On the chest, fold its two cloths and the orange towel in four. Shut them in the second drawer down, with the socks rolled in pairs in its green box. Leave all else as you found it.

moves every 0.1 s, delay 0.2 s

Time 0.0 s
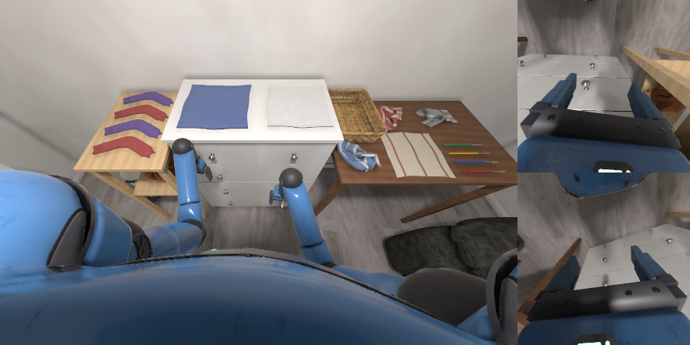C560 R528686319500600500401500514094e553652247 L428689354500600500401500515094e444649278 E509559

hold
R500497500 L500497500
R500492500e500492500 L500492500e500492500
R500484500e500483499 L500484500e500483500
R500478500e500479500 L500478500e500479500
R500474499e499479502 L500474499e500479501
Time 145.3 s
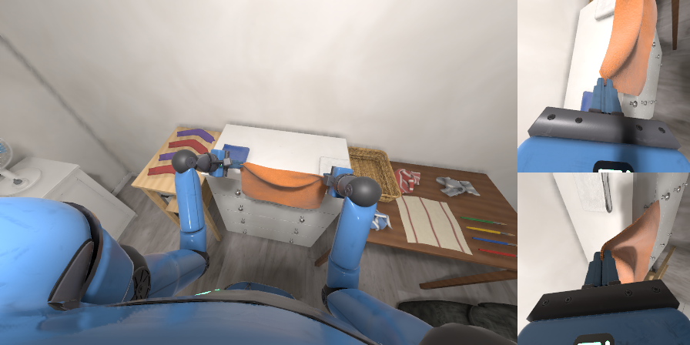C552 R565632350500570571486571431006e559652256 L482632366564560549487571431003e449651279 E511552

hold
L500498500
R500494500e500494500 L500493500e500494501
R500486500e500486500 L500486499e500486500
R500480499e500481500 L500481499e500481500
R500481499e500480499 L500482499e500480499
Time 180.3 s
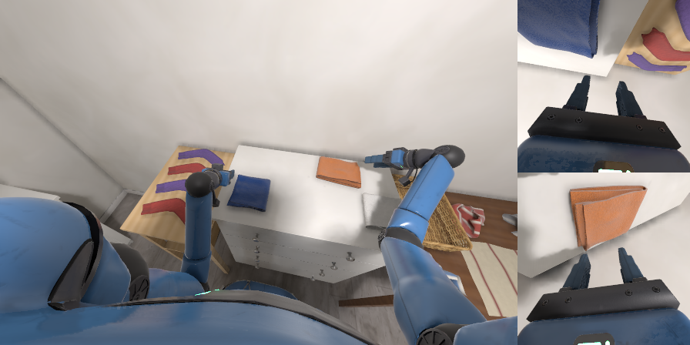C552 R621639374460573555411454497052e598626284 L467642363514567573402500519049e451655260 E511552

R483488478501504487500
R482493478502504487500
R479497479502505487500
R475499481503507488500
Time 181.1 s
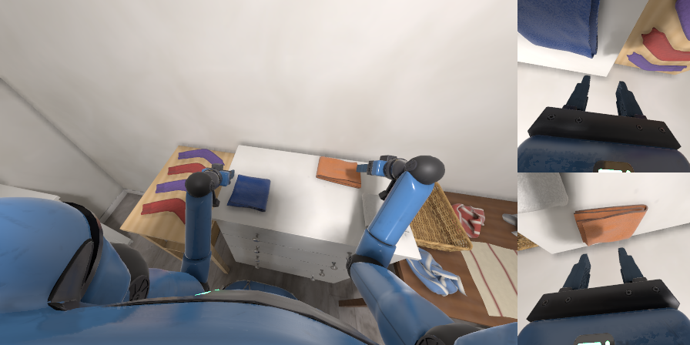C552 R604631357501577564401491512052e577644271 L467642363514567573402500519049e451655260 E511552

R489500494501502497500
hold
hold
hold
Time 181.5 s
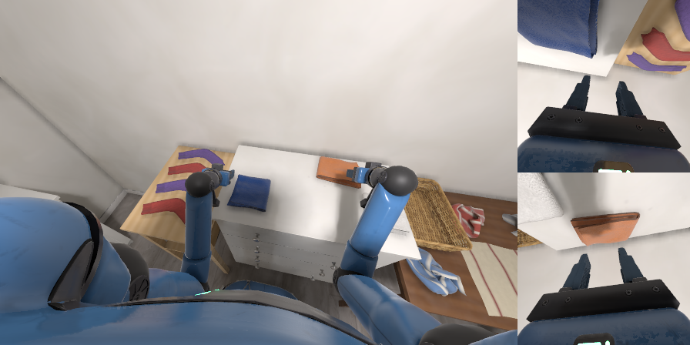C552 R594631352513574566402500519052e569648265 L467642363514567573402500519049e452655260 E511552

hold
hold
R499500500
R499501501
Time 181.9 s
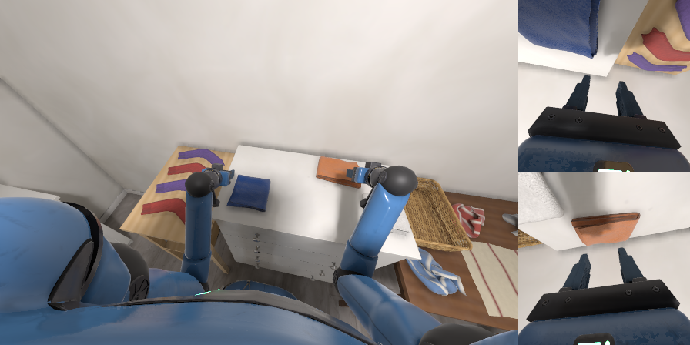C552 R594631352513574566402500519052e568648265 L467642363514567573402500519049e451655260 E511552

hold
hold
hold
R496501507497501500500
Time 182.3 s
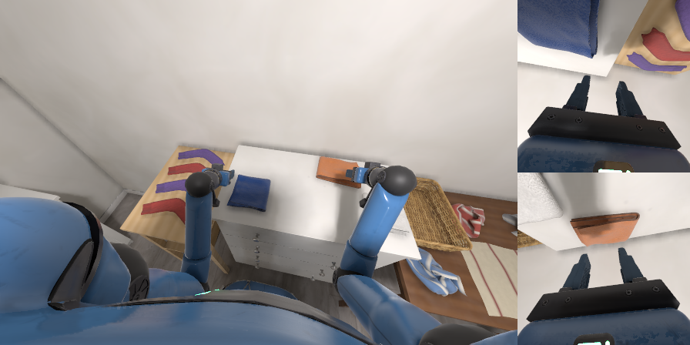C552 R594631352512574566402500519052e568648265 L467642363514567573402500519049e451655260 E511552

R492503516494503500500
R488507525492504501500
R486511531489504501503
R486514533488504501500
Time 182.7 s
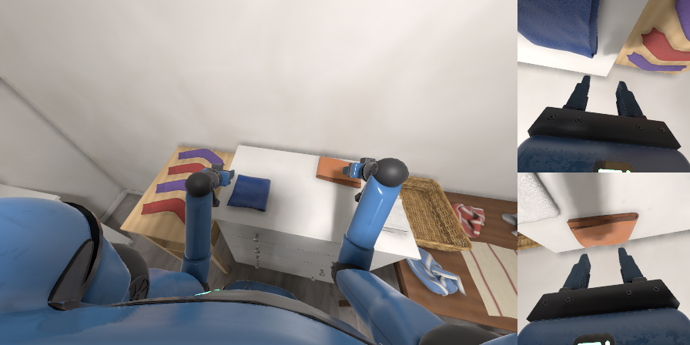C552 R591633359514579559403501522052e568645272 L467642363514567573402500519049e451655260 E511552

R487515532488504501500
R489516530488504501500
R491517528488505501500
R492519527488504501500
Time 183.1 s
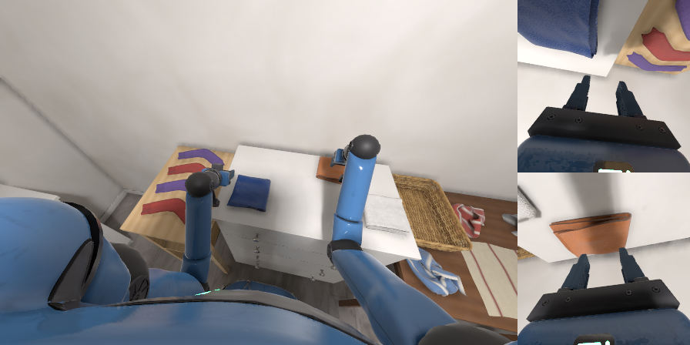C552 R585640373516589542404505528055e565637286 L467642363514567573402500519049e451655260 E511552

R494522527489503501500
R495525526489503502500
R497527524489504502500
R498523518491503501500
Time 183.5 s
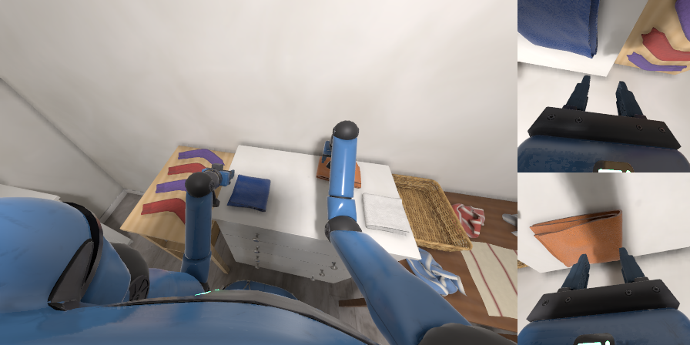C552 R582650385517596523406509532055e564626299 L467642363514567573402500519049e451655260 E511552

R499517512494502501500
R500508506
R500502501
hold
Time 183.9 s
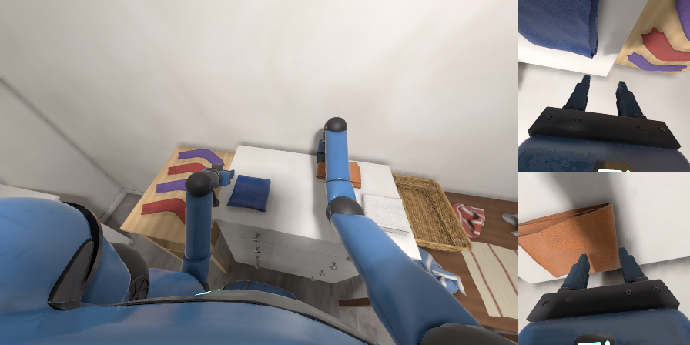C552 R581658391516598513407511535055e564618305 L467642363514567573402500519049e451655260 E511552

hold
hold
hold
R501500500
hold
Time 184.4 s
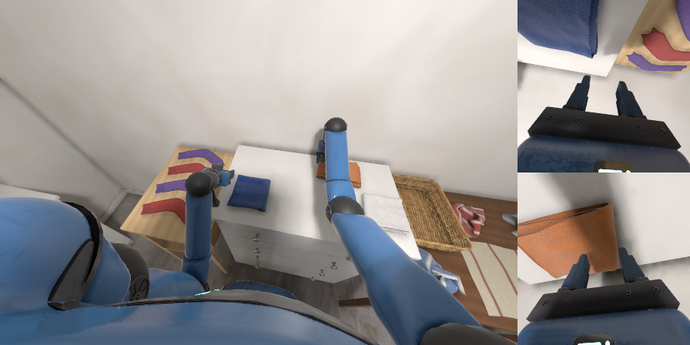C552 R581658391516598513407510535055e564618306 L467642363514567573402500519049e451655260 E511552

hold
R500499500
hold
hold
R500506500
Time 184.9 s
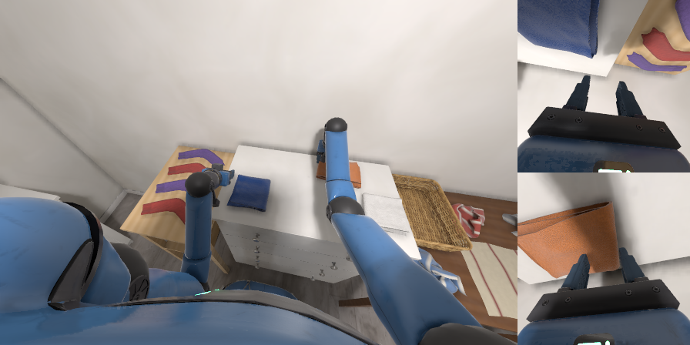C552 R582658391516598513407510535055e564618306 L467642363514567573402500519049e451655260 E511552

R500512499
R500514498499500501500
R500512498
R500507499
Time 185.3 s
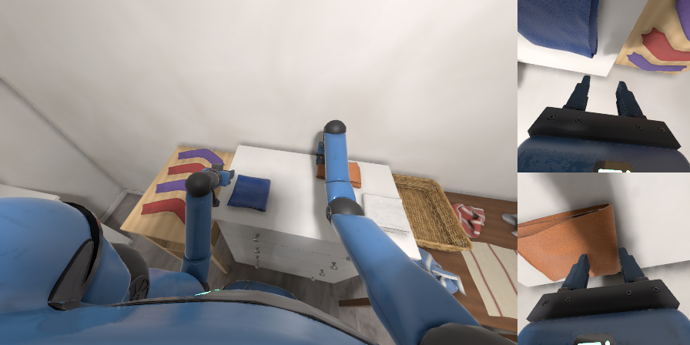C552 R582661391516598513407510535055e564619305 L467642363514567573402500519049e451655260 E511552

hold
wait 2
R500502500
R500503500
R501503500
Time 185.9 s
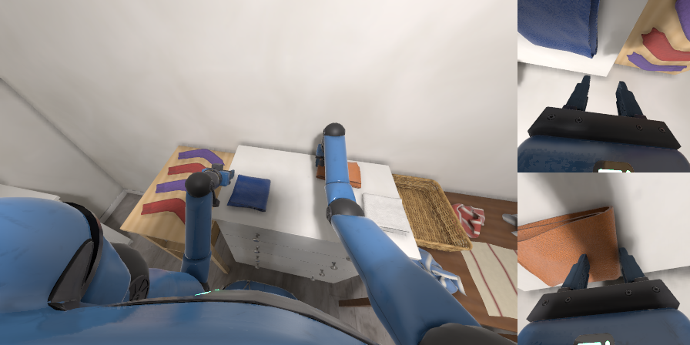C552 R582664391515598512407510534055e564619305 L467642363514567573402500519049e451655260 E511552

R501504500
R500504500
R500503500
R501503500
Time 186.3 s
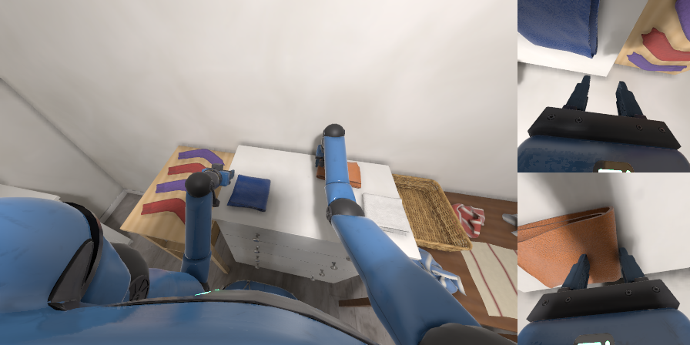C552 R582665391515598512407510534055e564619305 L467642363514567573402500519049e451655260 E511552

R501503501500500500494
hold
R500503500
R500504500
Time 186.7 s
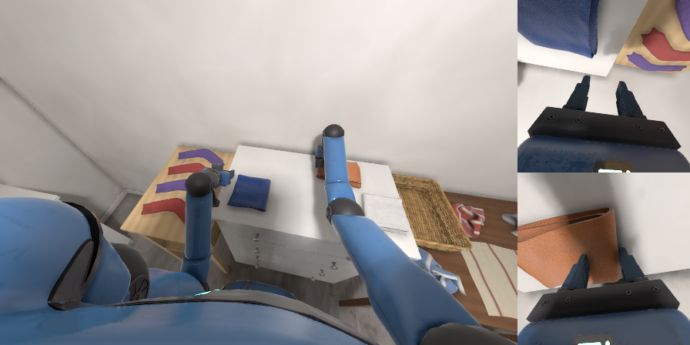C552 R582666391516598512407511535055e564619305 L467642363514567573402500519049e451655260 E511552

hold
hold
R500504500500499501495
R501504500500500500500
R502504500499500499494
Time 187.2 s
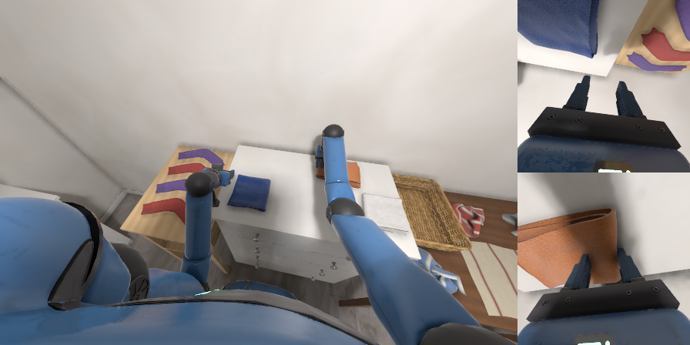C552 R582666391516598512407511535049e564619305 L467642363514567573402500519049e451655260 E511552

R502504499499500499500
R502504499500500499495
R503503499499500498500
R503503499499501498494
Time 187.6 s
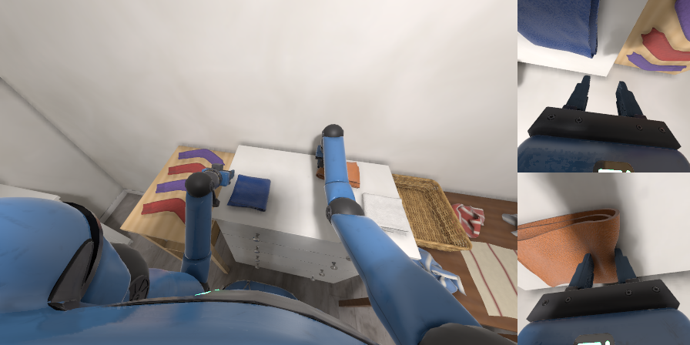C552 R583666391518598512407513534039e564619305 L467642363514567573402500519049e452655260 E511552

R503504499499501499500
R503503499499500499495
R504503498499500498500
R503504499499500498494
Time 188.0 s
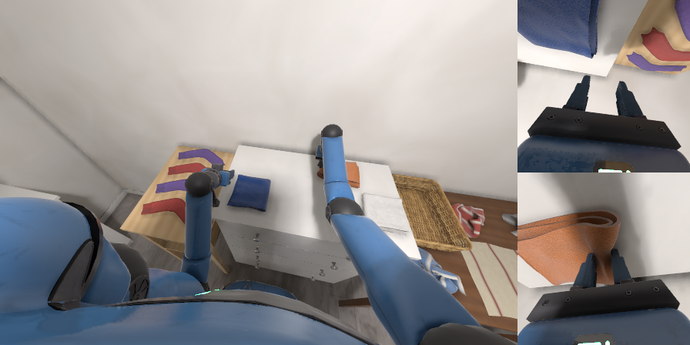C552 R584665390521597510408517535026e564618306 L467642363514567573402500519049e452655260 E511552

R503504499499501498500
R503503499499501498492
R504503498
R504504498499500499491
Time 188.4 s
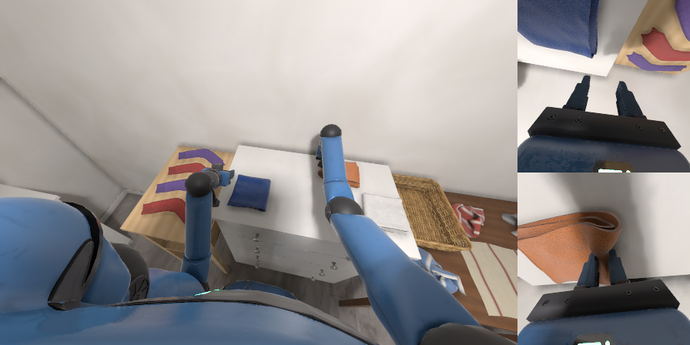C552 R585665390524597509408520535021e563618306 L467642363514567573402500519049e452655260 E511552

R504503498499500498491
R504504498499500498492
R503504499499501498492
R502504499499501499493
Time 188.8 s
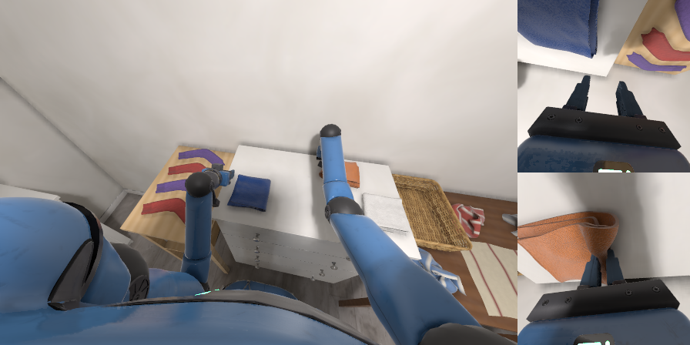C552 R586665390527596508409522535015e563618306 L467642363514567573402500519049e452655260 E511552

R502504499500500500493
R502504499500499500493
hold
R502504499499500500500
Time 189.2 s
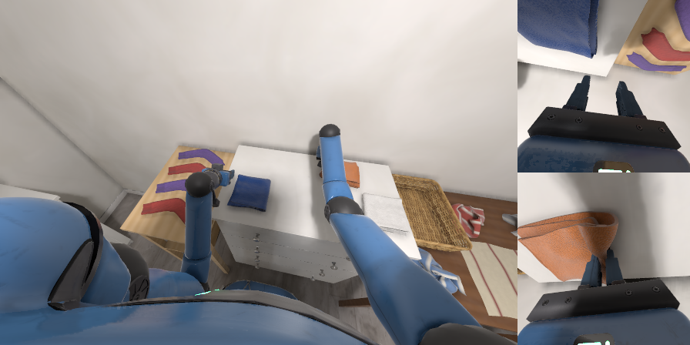C552 R586665389528596508410523536014e563618306 L467642363514567573402500519049e452655260 E511552

hold
hold
R503496500501500500500
R505489499502500501500
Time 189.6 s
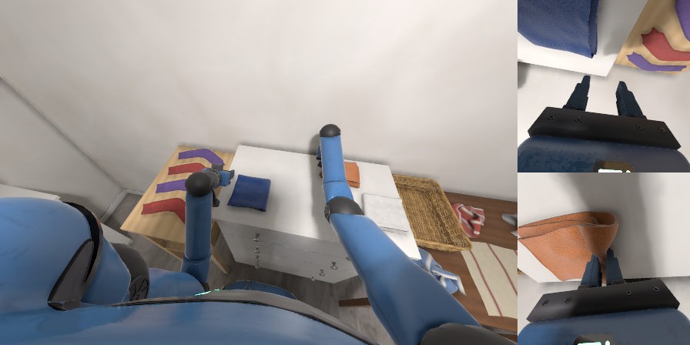C552 R586665389528596508410523536014e563618306 L467642363514567573402500519049e452655260 E511552

R507482498502500502500
R507473499503499502500
R506468500504499502500
R506469499505499503500
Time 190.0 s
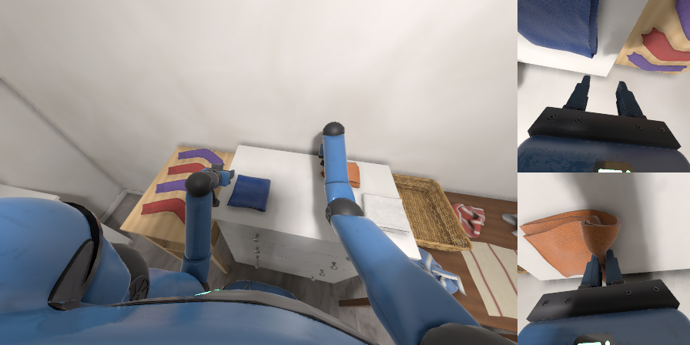C552 R588660389526596510409521536013e564619305 L467642363514567573402500519049e451655260 E511552

R508469499505498503500
R509470500505498503500
R509470501505498503500
R508470501505498503500
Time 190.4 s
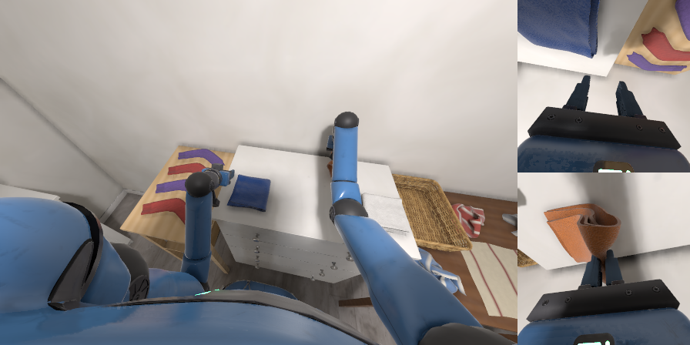C552 R592644389522596519407514535013e568618305 L467642363514567573402500519049e451655260 E511552

R506468502505497503500
R505468503506497503500
R504469502506497503500
R502469502506497503500
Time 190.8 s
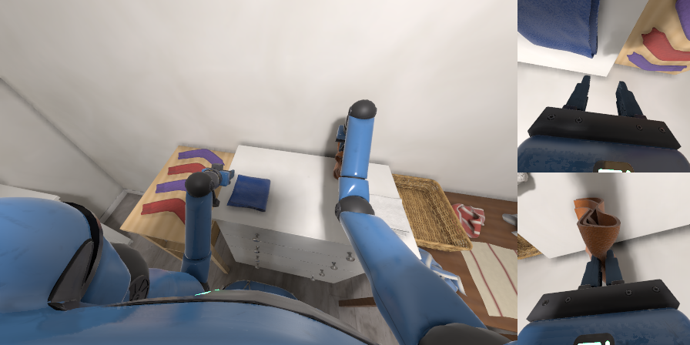C552 R594633389517595526406508533013e571616306 L467642363514567573402500519049e451655260 E511552

R501475502505498503500
R501482502504499502500
R500490502503499501500
hold
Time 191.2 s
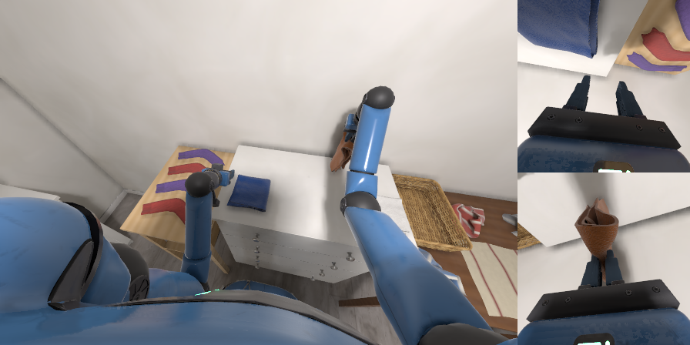C552 R596620390513593535405502530013e574613308 L467642363514567573402500519049e451655260 E511552

hold
hold
R500500499500499501500
hold
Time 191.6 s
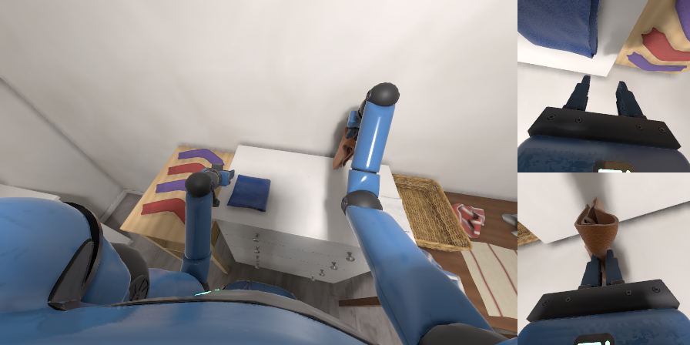C552 R596617391512592537405501530013e574612308 L467642363514567573402500519049e451655260 E511552

hold
hold
hold
hold
